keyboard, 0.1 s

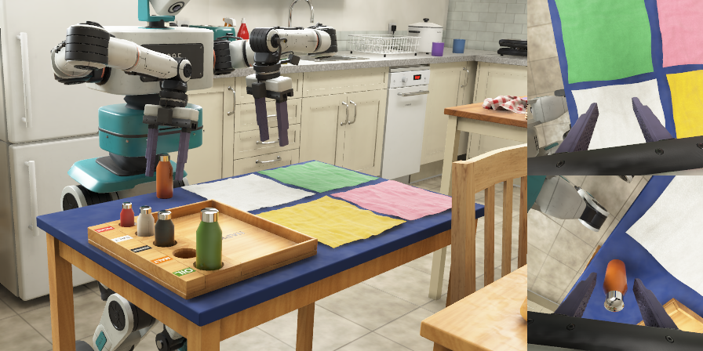R -231 420 1538, -8 97 -24, 95 0 -32, 69. L 39 347 1656, 13 98 11, 66 0 -75, 64. Base. Camera 480, 1 26 97, 100 -3 0

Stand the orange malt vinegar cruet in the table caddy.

-
